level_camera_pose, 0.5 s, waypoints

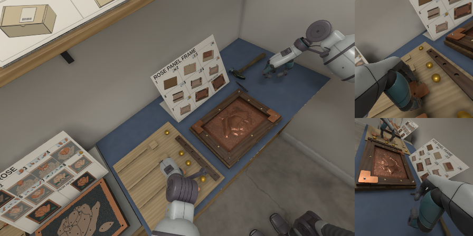R 396 702 642, -1 100 0, -100 -1 1, 11, tips 24 36 133, 26 81 135, 8 54 93. L -141 777 185, -1 100 2, 65 2 -76, 55, tips 21 -19 153, 30 -94 154, 5 -94 154. Base. Camera 1607, -14 84 53, 99 16 0
R599676411499600500400499501011t500500500i500500500m500500500 L465694296499600502565502424055t500500500i500500500m500500500 B500500500

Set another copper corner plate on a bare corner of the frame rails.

Rm500501499 L465690296498600502564503424040t501481497i500511498m500507498
